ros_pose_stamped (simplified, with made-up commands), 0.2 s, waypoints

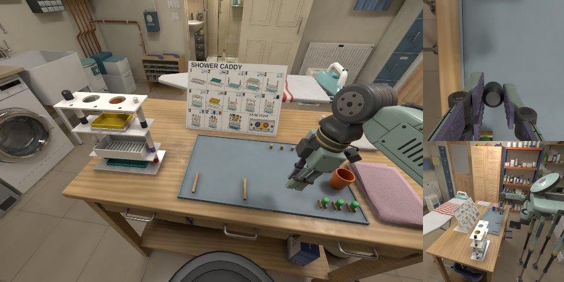R 535 -183 101, 0 15 -99, 100 0 0, 20. Base. Head 8 42. Camera 238 12 492, 73 10 -68, 14 -99 0
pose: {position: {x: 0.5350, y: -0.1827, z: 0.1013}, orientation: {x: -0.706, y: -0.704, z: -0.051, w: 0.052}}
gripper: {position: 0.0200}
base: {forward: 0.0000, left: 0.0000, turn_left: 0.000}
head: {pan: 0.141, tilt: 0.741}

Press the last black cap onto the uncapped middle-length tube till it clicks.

pose: {position: {x: 0.5431, y: -0.1363, z: 0.1266}, orientation: {x: -0.706, y: -0.704, z: -0.053, w: 0.055}}
gripper: {position: 0.0105}
head: {pan: 0.142, tilt: 0.741}
